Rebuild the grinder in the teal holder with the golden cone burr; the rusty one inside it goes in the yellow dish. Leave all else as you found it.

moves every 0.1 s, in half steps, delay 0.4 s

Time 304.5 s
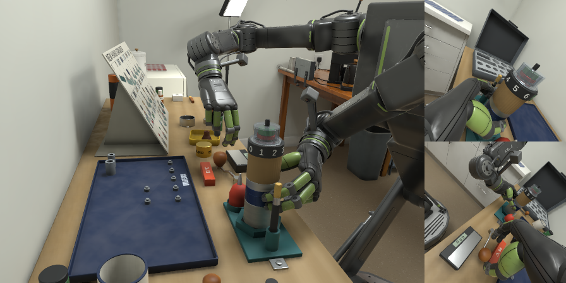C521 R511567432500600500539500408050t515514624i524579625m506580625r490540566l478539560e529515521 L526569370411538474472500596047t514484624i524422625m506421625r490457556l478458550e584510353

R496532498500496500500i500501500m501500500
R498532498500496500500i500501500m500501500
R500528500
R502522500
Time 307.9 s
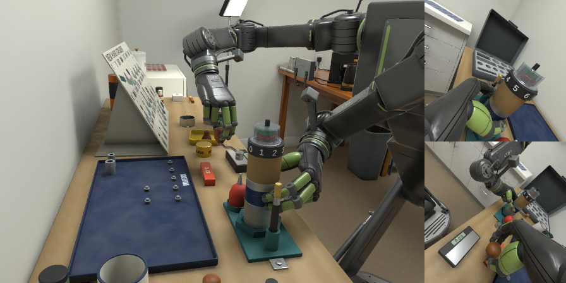C521 R510564432500600500543500410027t515526624i524568625m506568625r490541557l478541551e528514520 L526569370411538474472500596047t515484624i523422625m506421625r490457556l478458550e584510353

R515420452500508500500e483468468
R520418440500510500500
R522420436500512500500
R524420433500512500500
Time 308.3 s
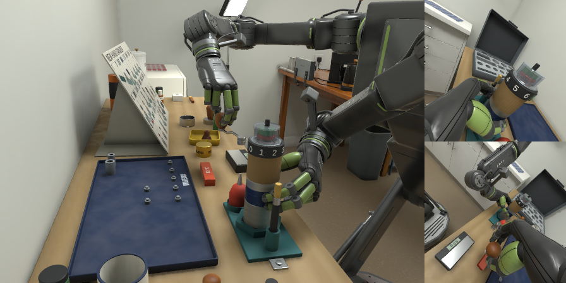C521 R511549427500600500541500409027t515526624i524567625m506568625r490543556l478542551e526510517 L526569370411538474472500596047t515484624i523422625m506421625r490457556l478458550e584510353

R523424429498514500500
R525432423498514500500
R524450421500514500500e492460435
R525472423500514502500
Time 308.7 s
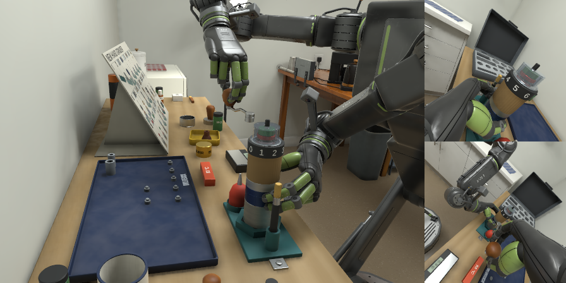C521 R515534415500600501534501406027t515526624i524567625m506568625r490543556l478542551e522502507 L526569370411538474472500596047t515484624i523422625m506421625r490457556l478458550e583510353

R522494436498512502500
R517510452498508500500
R511518473
R507514489
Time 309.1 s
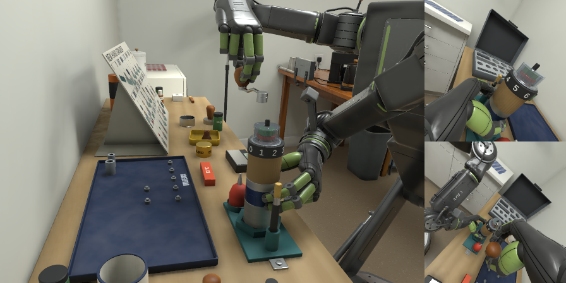C521 R520524397500600501523501403027t515526624i524567625m506568625r490543556l478542551e520495492 L526569370411538474472500596047t515484624i523422625m506421625r490457556l478458550e583510353

R502508498
R502502502
hold
hold
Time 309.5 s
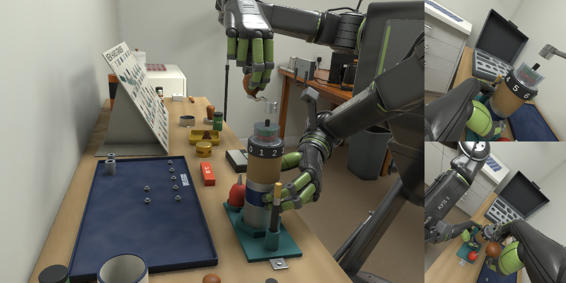C521 R521527391500600500520500402027t515526624i524567625m506568625r490543556l478542551e520495487 L526569370411538474472500596047t515484624i523422625m506421625r490457556l478458550e583510353

hold
hold
hold
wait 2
R502500502500502500500
